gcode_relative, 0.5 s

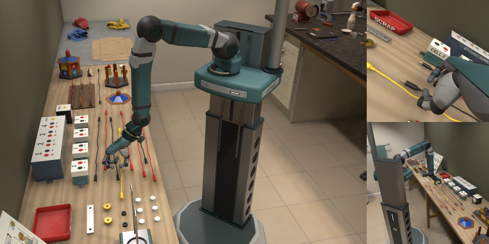R 511 -229 27, 18 16 -97, 67 -74 0, 9, tips 18 30 106, 18 65 108, 6 43 74. Base. Camera 1354 645 947, -72 -47 -50, -55 83 1

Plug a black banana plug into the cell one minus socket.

G91 G1 X5.1 Y6.4 Z-6.4 A-0.2 B0.2 C0.5 S9.5
